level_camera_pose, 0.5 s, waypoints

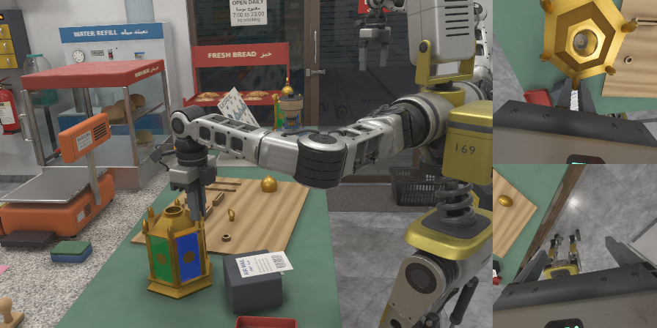R 426 187 1447, 0 100 0, 77 0 64, 110. L -128 412 830, 0 100 0, 48 0 88, 13. Base. Camera 603, -2 34 94, 100 5 0
R606547612500600500577500564110 L468603458500600500548500588013 B500500500

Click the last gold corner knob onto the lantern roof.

L468606458500600500548500588000
